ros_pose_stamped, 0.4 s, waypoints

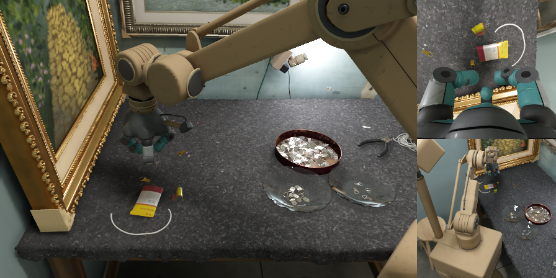R 682 104 148, 0 0 -100, 9 100 0, 30, tips 0 -25 110, 22 13 109, -22 13 109. Camera 138 465 626, 57 -59 -57, -71 -70 2
pose: {position: {x: 0.6822, y: 0.1039, z: 0.1481}, orientation: {x: -0.043, y: -0.999, z: 0.000, w: 0.002}}
gripper: {position: 0.0296}
thumb: {thumb_x: 0.0000, thumb_y: -0.0248, thumb_z: 0.1097}
index: {index_x: 0.0220, index_y: 0.0127, index_z: 0.1093}
middle: {middle_x: -0.0220, middle_y: 0.0127, middle_z: 0.1093}

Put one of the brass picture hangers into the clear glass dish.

pose: {position: {x: 0.7507, y: 0.0798, z: 0.0500}, orientation: {x: -0.058, y: -0.998, z: 0.000, w: 0.001}}
gripper: {position: 0.0277}
thumb: {thumb_x: 0.0000, thumb_y: -0.0246, thumb_z: 0.1099}
index: {index_x: 0.0210, index_y: 0.0117, index_z: 0.1093}
middle: {middle_x: -0.0210, middle_y: 0.0117, middle_z: 0.1093}
